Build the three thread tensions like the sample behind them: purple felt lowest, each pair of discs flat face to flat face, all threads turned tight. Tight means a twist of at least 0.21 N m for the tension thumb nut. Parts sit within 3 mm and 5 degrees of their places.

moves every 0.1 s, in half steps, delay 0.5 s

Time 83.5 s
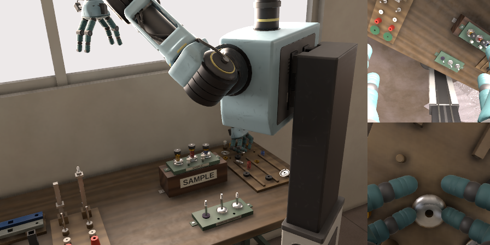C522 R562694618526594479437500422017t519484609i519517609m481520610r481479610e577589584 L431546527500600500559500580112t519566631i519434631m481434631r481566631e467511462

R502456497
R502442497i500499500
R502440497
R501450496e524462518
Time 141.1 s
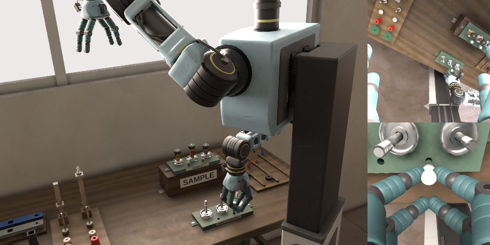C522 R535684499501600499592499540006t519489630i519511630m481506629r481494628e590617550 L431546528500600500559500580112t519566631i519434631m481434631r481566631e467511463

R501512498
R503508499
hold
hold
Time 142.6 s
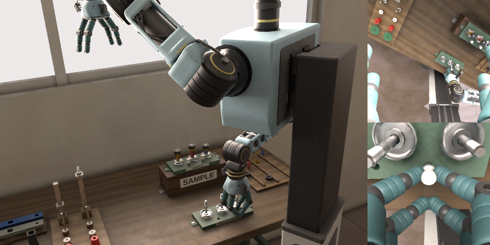C522 R535687499501600499592499540006t519489630i519511630m481506629r481494628e587616552 L431546527500600500559500580112t519566631i519434631m481434631r481566631e467511463

Rt500495500i500505500m500505500r500495500
Rt500493500i500507500m500509501r500492501
Ri500505501m500509502r500491502
Rt500498501m500508502
Rm500505501r500495501
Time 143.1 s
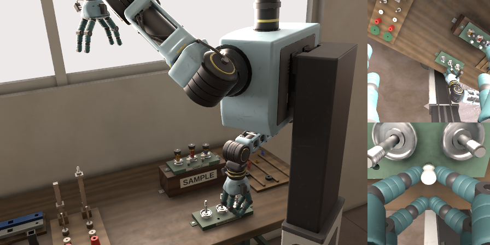C522 R535687499501600499592499540009t519488630i519513630m481507629r481493629e587616552 L431546528500600500559500580112t519566631i519434631m481434631r481566631e467511463

hold
hold
R501482498t500499500m500501500
R501464498
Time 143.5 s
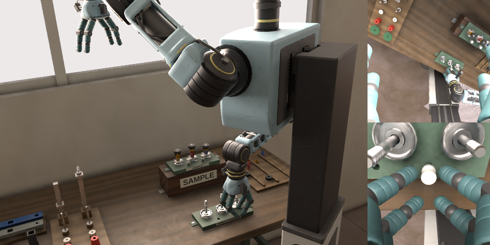C522 R535687499501600499592499540021t519481630i519518631m481515630r481485630e587616552 L431546528500600500559500580112t519566631i519434631m481434631r481566631e467511463

R502436501
R503418507500502500500
R508418532500510500500
R516430563500522500500
R526448596500546500500
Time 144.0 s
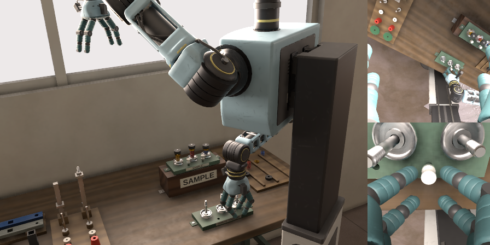C522 R535687499501600499592499540022t519481631i519519631m481518631r481482631e587616552 L431546528500600500559500580112t519566631i519434631m481434631r481566631e467511463

R533464620501568498500e582444561
R538478628501584498500e590436557
R538488628501592498500e587432550
R536494620503594499500
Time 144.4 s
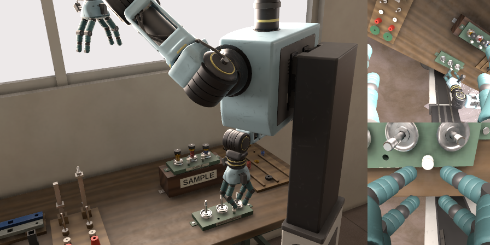C522 R536676500501600498592500538022t519481631i519519631m481519631r481481631e588615555 L431546527500600500559500580112t519566631i519434631m481434631r481566631e467511463

R535496611503596499500
R534498604503596499500
R533500599503596499500r500499500
R531502592503596499500
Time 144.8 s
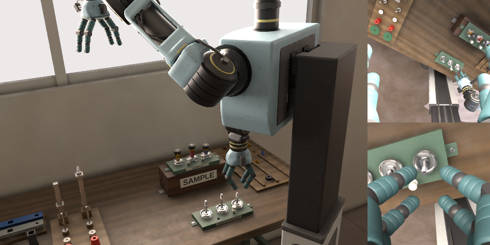C522 R540669516501600497600499509022t519481631i519519631m481519631r481481631e599607564 L431546528500600500559500580112t519566631i519434631m481434631r481566631e467511463

R529502586503596499500
R527502582502596501500
R527502580500596500500
R523504578500596500500
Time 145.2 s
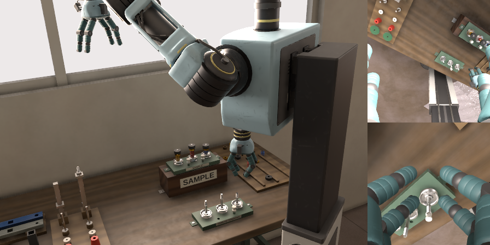C522 R545669534500600498591499459022t519481631i519519631m481519631r481481631e610596571 L431546528500600500559500580112t519566631i519434631m481434631r481566631e467511463

R520504575501596498500
R517504576501596498500
R517502573501596498500
R514502574501596498500
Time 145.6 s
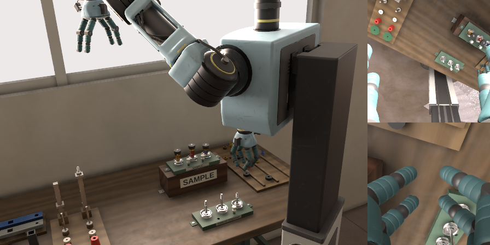C522 R550669548499600499559499419022t519481631i519519631m481519631r481481631e617586575 L431546528500600500559500580112t519566631i519434631m481434631r481566631e467511463

R514502574501596498500m500501500
R511504574502596501500
R511504574502596501500e506492499
R507504577502596501500e505500496
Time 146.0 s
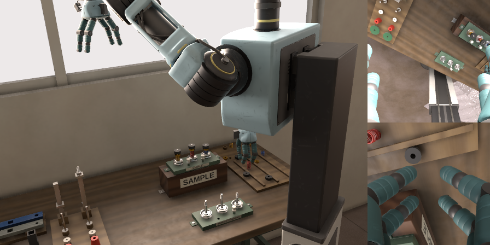C522 R553670561499600499511499401022t519481631i519519631m481519631r481481631e619579577 L431546528500600500559500580112t519566631i519434631m481434631r481566631e467511463

R507504577500596500500
R505504580501596498500
R504502582501596498500
R503502586501596498500
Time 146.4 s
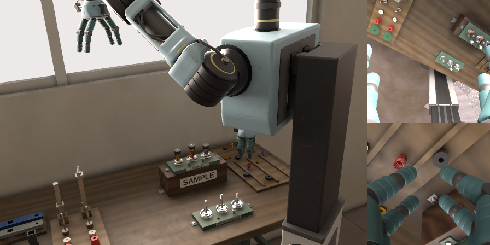C522 R555671572499600499460499408022t519481631i519519631m481519631r481481631e620575579 L431546528500600500559500580112t519566631i519434631m481434631r481566631e467511463

R503504590500596500500
R502504595500596500500
R502504599500596500500
R504506603500596500500
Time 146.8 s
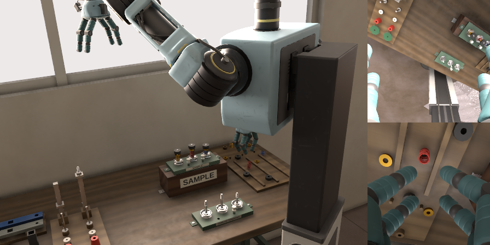C522 R556672585499600500420499440022t519481631i519519631m481520631r481481631e620575578 L431546528500600500559500580112t519566631i519434631m481434631r481566631e467511463

R504506610503596499500i500501500
R506508619503594499500
R507508627503594499500
R509512628501588498500
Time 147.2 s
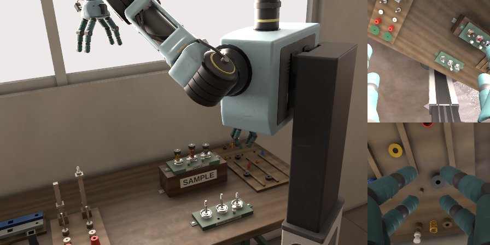C522 R556672599500600500401500488022t519481631i519519631m481520631r481481631e619579577 L431546528500600500559500580112t519566631i519434631m481434631r481566631e467511463

R510514624500578500500
R508516596501556498500
R507514567503532499500
R505510537
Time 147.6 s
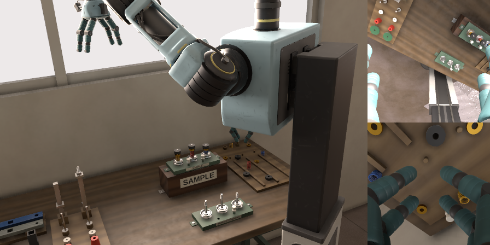C522 R557674617500600499408500539023t519481631i519520631m481520631r481481631e614587576 L431546528500600500559500580112t519566631i519434631m481434631r481566631e467511463

hold
hold
hold
hold
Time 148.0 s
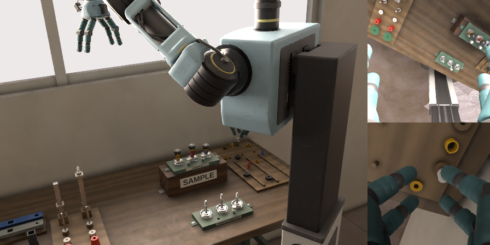C522 R559676636500600498433501574023t519481631i519520631m481520631r481481631e600593578 L431546528500600500559500580112t519566631i519434631m481434631r481566631e467511463

hold
hold
hold
R499496497
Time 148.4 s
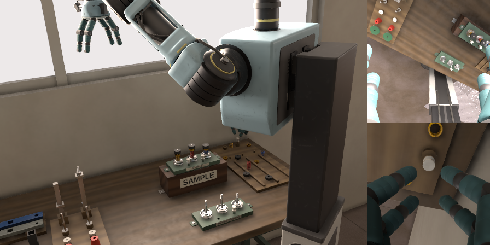C522 R559677641500600500438500578023t519481631i519520631m481520631r481481631e595594579 L431546528500600500559500580112t519566631i519434631m481434631r481566631e467511462

R499494497
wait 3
R502508497500498500500
R502518497500494500500
R501530496500492500500
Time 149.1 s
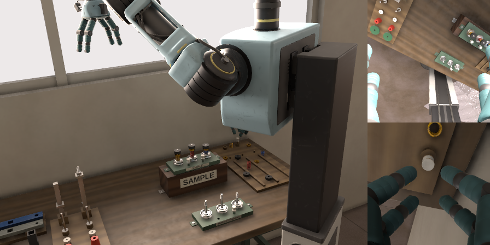C522 R559677641500600500438500578023t519481631i519520631m481520631r481481631e595594579 L431546528500600500559500580112t519566631i519434631m481434631r481566631e467511463

R501536496500492500500
R499534497
R499528497
R499516497
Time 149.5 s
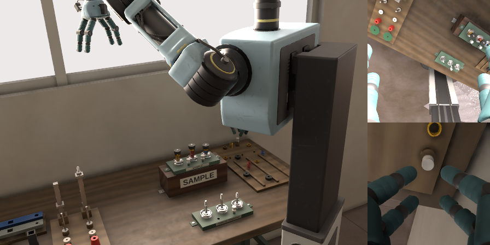C522 R559678641500600500437500578023t519481631i519520631m481520631r481481631e595594580 L431546528500600500559500580112t519566631i519434631m481434631r481566631e467511463

R501508496502502501500t500506500i500495500m500495500r500505500
R502500497502504501500
R502498497500506500500i500495500m500495500
Rt500505500i500495500m500495500r500505500
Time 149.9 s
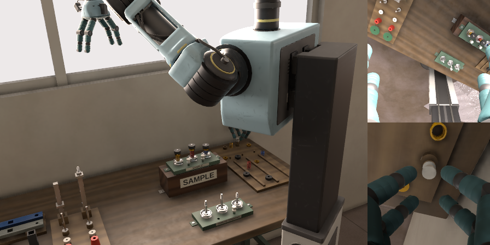C522 R559683641500600499434500575023t519481631i519520631m481520631r481481631e591595579 L431546528500600500559500580112t519566631i519434631m481434631r481566631e467511463

R501498496500504500500t500504500i500495500m500495500r500505500
R501498496500504500500t500501500i500497500m500498500r500502500
R501496496t500504498i500493497m500494498r500505498
R502488497501504498500t500508496i500488494m500489495r500510495
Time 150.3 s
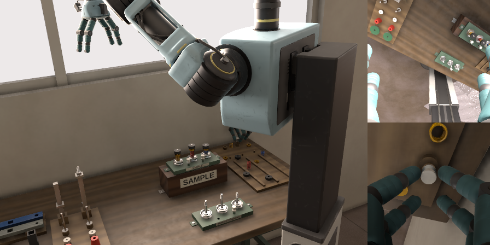C522 R559685641500600500435500576015t519485631i519516631m481516631r481484631e589596579 L431546528500600500559500580112t519566631i519434631m481434631r481566631e467511463

R502480497t500511495i500484492m500486493r500514493
R501464498i500485493
R501452496t500510496i500485494m500491496r500509496
R501448496
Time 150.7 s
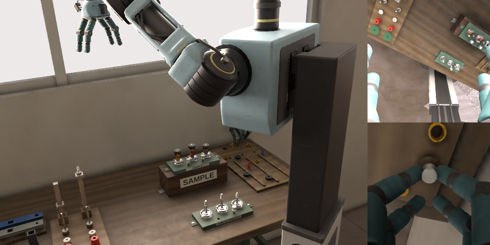C522 R559685641500600499437500578010t519488632i519513632m481512631r481488631e589596579 L431546528500600500559500580112t519566631i519434631m481434631r481566631e467511463

R501452496t500510496
R499466497
hold
hold
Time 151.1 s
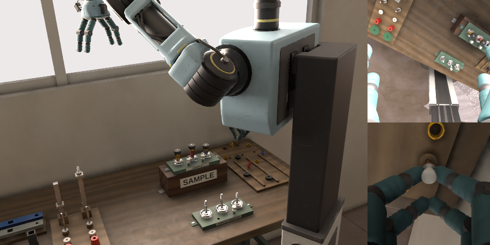C522 R559682641501600500438500578006t519489630i519512630m481506628r481494628e591596579 L431546528500600500559500580112t519566631i519434631m481434631r481566631e467511463

hold
hold
R499484490
R494470480500498500500
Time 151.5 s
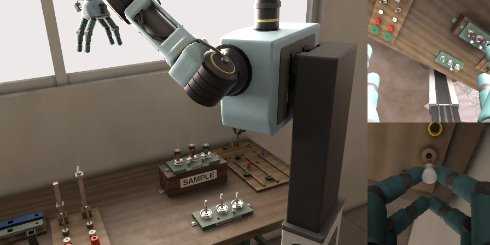C522 R559676641501600500438500578006t519490630i519512631m481506628r481494628e596593579 L431546528500600500559500580112t519566631i519434631m481434631r481566631e467511463

R488456453501486503500
R477448425499472502500
R470448396499452502500
R464452376500436500500
R465460364499422502500
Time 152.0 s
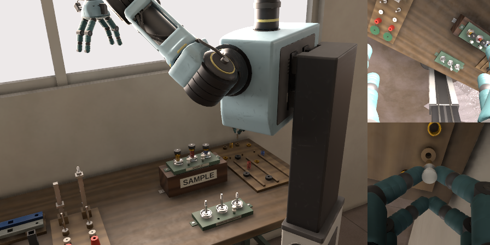C522 R559675641501600500438500578006t519490630i519512631m481506628r481494628e597593580 L431546528500600500559500580112t519566631i519434631m481434631r481566631e467511463

R466466358497414501500
R470472360497410501500e536456504
R472474364497408501500e523458508
R475478371497406501500
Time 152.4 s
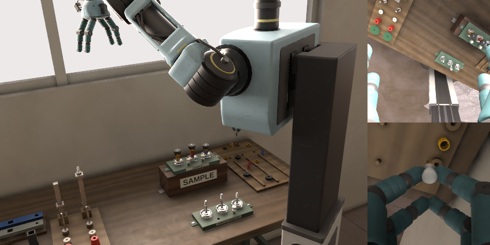C522 R556668633500600500429500571006t519490630i519512631m481506628r481494628e606590578 L431546528500600500559500580112t519566631i519434631m481434631r481566631e467511463

R478480378497406501500
R479482383497406501500
R480482389497406501500
R481482394497408501500
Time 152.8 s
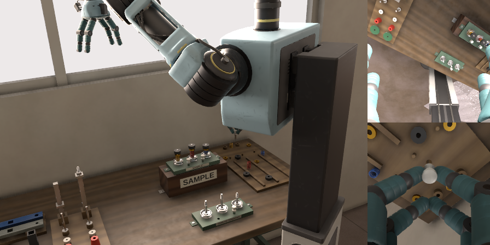C522 R550662612500600501406500535006t519490630i519512631m481506628r481494628e615583578 L431546528500600500559500580112t519566631i519434631m481434631r481566631e467511463

R482482397498408499500
R482484400498408499500i500484493
R483484402498408499500
R483486405497408501500
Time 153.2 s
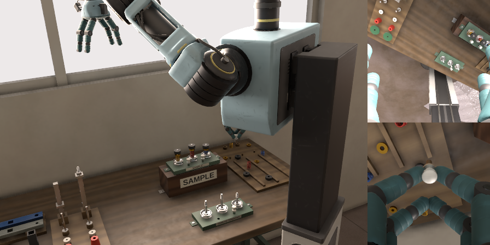C522 R547659593500600501401500486006t519490630i519512631m481506628r481494628e617578579 L431546528500600500559500580112t519566631i519434631m481434631r481566631e467511463

R482486407499408502500
R481486409500408500500
R481486409500408500500
R480486410500408500500
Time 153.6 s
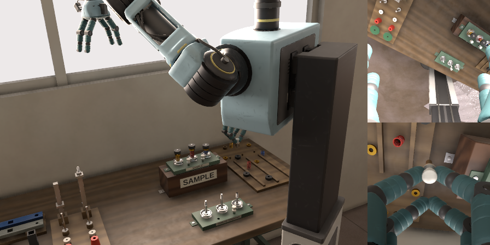C522 R544657578500600500420500440006t519490630i519512631m481506628r481494628e617579579 L431546528500600500559500580112t519566631i519434631m481434631r481566631e467511463

R480486410498408499500
R477486411498408499500
R477488408498408499500
R475490407500408500500
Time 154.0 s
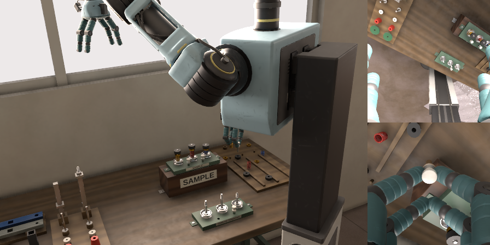C522 R541655563500600499458500409006t519490630i519512631m481506628r481494628e614584578 L431546528500600500559500580112t519566631i519434631m481434631r481566631e467511463

R476492405500408500500
R474494401500408500500
R472496400500408500500
R472502398500408500500
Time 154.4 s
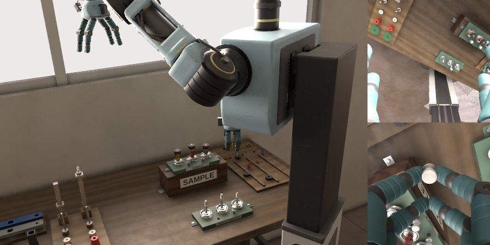C522 R538653550501600499506499400006t519490630i519512631m481506628r481494628e608591577 L431546528500600500559500580112t519566631i519434631m481434631r481566631e467511463

R471506395500408500500e414548460
R472514390500408500500
R470524385500408500500
R472538383500408500500
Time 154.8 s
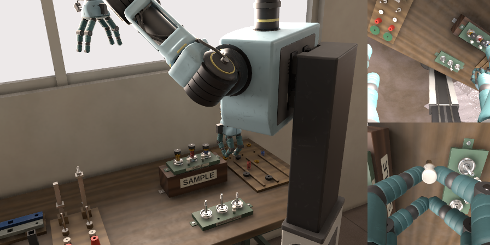C522 R534652535502600500553499415006t519490630i519512631m481506628r481494628e599599574 L431546528500600500559500580112t519566631i519434631m481434631r481566631e467511463

R472556386500408500500
R474578394500412500500
R477596408499416502500
R483606431499426502500
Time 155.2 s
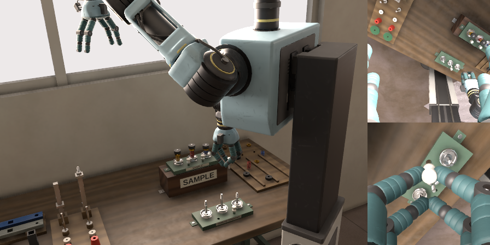C522 R529653520502600501587499451006t519490630i519512631m481506628r481494628e585607568 L431546528500600500559500580112t519566631i519434631m481434631r481566631e467511463

R488604453499438502500
R493590474499456502500
R497572486499472502500
R499546494
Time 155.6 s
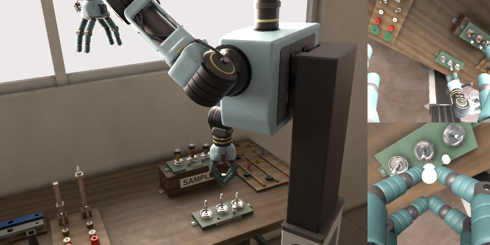C522 R524661502502600502600499498006t519490630i519512631m481506628r481494628e571612560 L431546527500600500559500580112t519566631i519434631m481434631r481566631e467511463

hold
R501510498
hold
hold
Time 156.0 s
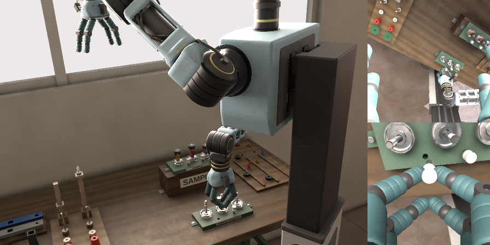C522 R522676493501600503594498534006t519490630i519512631m481506628r481494628e563613554 L431546527500600500559500580112t519566631i519434631m481434631r481566631e467511463

hold
hold
hold
R502500501
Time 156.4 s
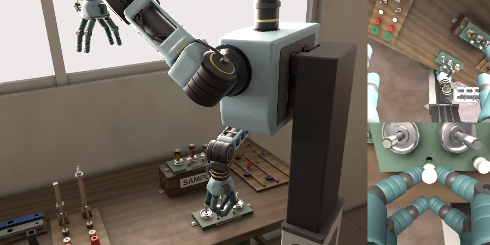C522 R521682492500600503592499540006t519490630i519512631m481506628r481494628e563613553 L431546527500600500559500580112t519566631i519434631m481434631r481566631e467511463

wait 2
R503502499
R503506499498500499500
R503508499
R502510501
R502510501
R502510501e506504494
R503510499
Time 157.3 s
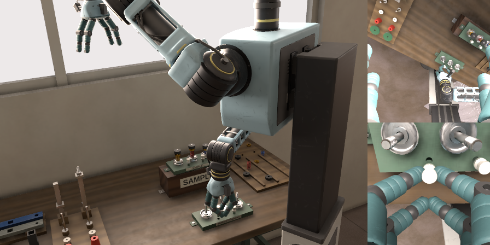C522 R521683492500600502592499540006t519490630i519512631m481506628r481494628e563613553 L431546527500600500559500580112t519566631i519434631m481434631r481566631e467511463

R501510498
R501512498
R501512498
R501510498
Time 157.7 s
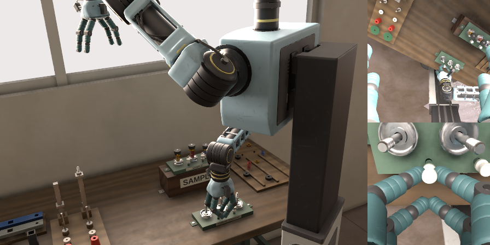C522 R521684492500600502592499540006t519490630i519512631m481506628r481494628e563613553 L431546527500600500559500580112t519566631i519434631m481434631r481566631e467511463

hold
hold
hold
R502500501
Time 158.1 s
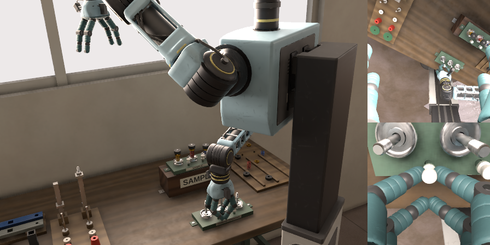C522 R521686492501600502592499540006t519490630i519512631m481506628r481494628e564614552 L431546527500600500559500580112t519566631i519434631m481434631r481566631e467511463

hold
hold
Rt500509497i500483492
Rt500506498i500487494m500493497r500507497
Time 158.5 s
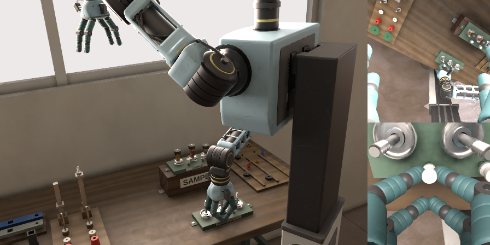C522 R521687492500600502592499540006t519490630i519512631m481506628r481494628e564614552 L431546527500600500559500580112t519566631i519434631m481434631r481566631e467511463

Rt500502499i500496498m500498499r500502499
Rt500499500i500501500m500501500r500499500
Rt500497500i500504500m500503500r500497500
Rt500495500i500505500m500505500r500495500
Rt500493500i500507500m500509501r500492501
Rm500509502r500492502
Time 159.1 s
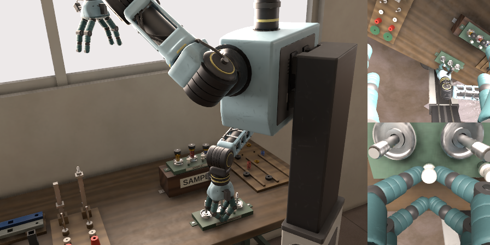C522 R521687492500600502592499540006t519489631i519511631m481506628r481494628e564614552 L431546527500600500559500580112t519566631i519434631m481434631r481566631e467511463

Ri500502500m500508502r500493502
hold
Rr500497501
hold
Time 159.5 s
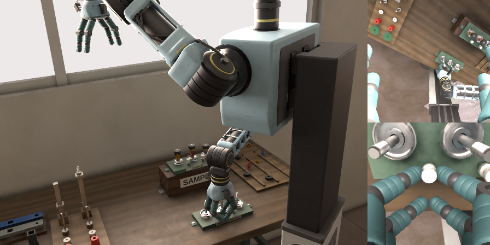C522 R521687492500600502592499540012t519486631i519515631m481508629r481491628e564614552 L431546527500600500559500580112t519566631i519434631m481434631r481566631e467511463

hold
R501484498r500499500
R501468498
R501456498m500501500
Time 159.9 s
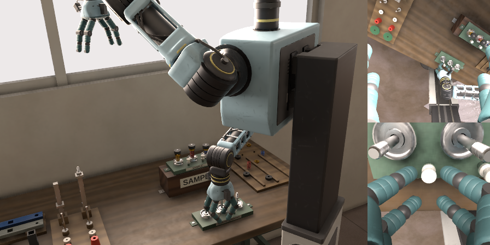C522 R521687492500600502592499540022t519481631i519519631m481517631r481483630e564614552 L431546527500600500559500580112t519566631i519434631m481434631r481566631e467511463

R501456498
R503468499
hold
hold
